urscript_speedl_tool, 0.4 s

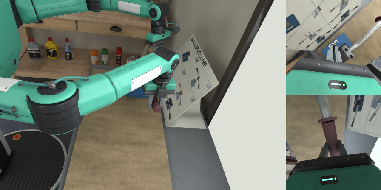R 117 552 583, 0 100 -1, 98 1 19, 32. L 138 497 856, 16 98 -14, -75 3 -66, 5. Base. Camera 699, 8 65 75, 99 -13 0

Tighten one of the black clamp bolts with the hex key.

speedl(in_tool([-0.001, 0.000, 0.000, 0.00, 0.00, 0.00]), a=5) # right
rq_move(254) # right
speedl(in_tool([0.007, 0.015, 0.022, -0.02, -0.27, 0.01]), a=5) # left
rq_move(255) # left
set_base([0.000, 0.000, 0.002])
